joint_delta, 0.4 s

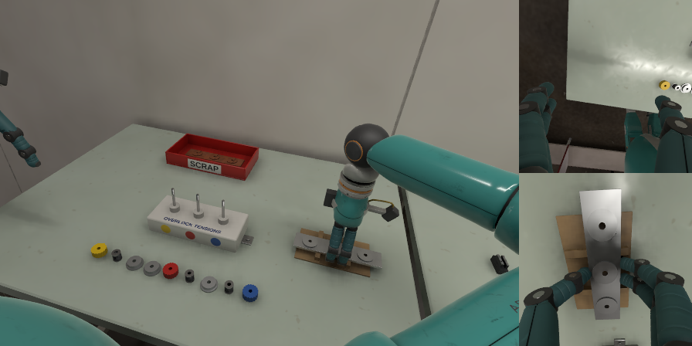R joints 109 91 -76 110 100 -85 -129, 491 -323 24, 0 1 -100, -99 13 0, 34, tips 0 -26 145, 12 25 146, -12 24 146. L joints 150 98 -96 113 -64 101 -44, 430 318 180, 0 0 -100, 0 -100 0, 126, tips 0 75 145, 12 -74 147, -12 -74 147. Torso joints 340. Base. Camera 27 -204 482, 83 9 -55, 15 -99 6

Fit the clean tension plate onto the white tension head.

R534505507493523465497485t500523492i500481494m500482494 L500501500501500500500500
